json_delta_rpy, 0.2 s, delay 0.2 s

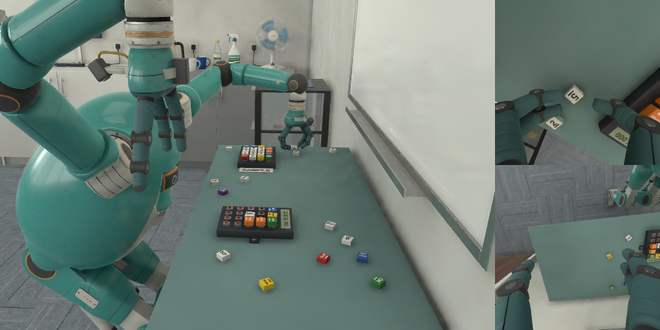R 312 -540 317, 0 0 -100, 0 100 0, 126, tips 0 -75 146, 12 74 147, -12 74 147. L 492 426 24, 0 0 -100, -78 -62 0, 38, tips 0 29 129, 12 -27 131, -12 -27 131. Base. Camera 494 -1075 512, -11 93 -35, 99 12 0

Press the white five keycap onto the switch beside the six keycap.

{"left": {"position": {"x": 0.5, "y": 0.2, "z": -2.1}, "rotation": {"roll": 0.0, "pitch": 0.0, "yaw": 0.5}, "grip": 0.29, "thumb": {"thumb_x": 0.0, "thumb_y": -2.5, "thumb_z": 0.0}, "index": {"index_x": 0.0, "index_y": 2.3, "index_z": -0.1}, "middle": {"middle_x": 0.0, "middle_y": 2.6, "middle_z": -0.1}}}
